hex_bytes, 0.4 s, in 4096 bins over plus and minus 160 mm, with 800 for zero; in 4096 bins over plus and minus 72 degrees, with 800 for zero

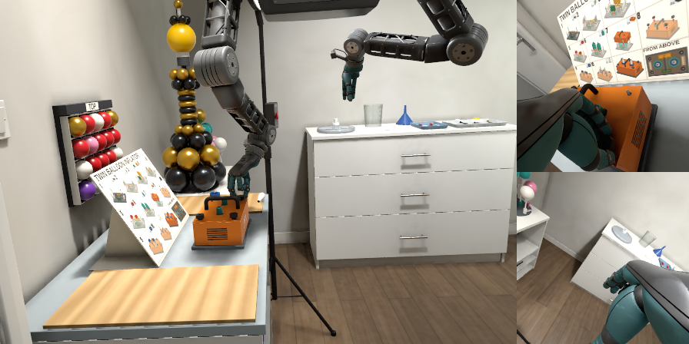R 341 82 1591, 0 100 0, 7 0 100, 96, tips 15 -12 123, 21 106 124, 4 106 125, -13 107 122. L -80 370 1315, 0 100 -1, 72 1 69, 21, tips 14 -28 125, 24 -64 126, 6 -64 126, -10 -40 65. Base. Camera 476, -1 22 98, 100 6 0

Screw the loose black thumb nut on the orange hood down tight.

8008008008008008000008008008008008008008008008008008008008038048067FA80095EF657FF7E47F77F78237F88008297F8800800800800800800
